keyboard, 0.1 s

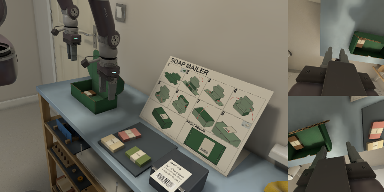R -114 368 757, -1 100 1, 61 1 -79, 66. L -340 317 1034, -1 100 -1, 68 0 -73, 26. Base. Camera 479, 5 43 90, 99 -11 0

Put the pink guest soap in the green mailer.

R> d14 f1 s18 e1
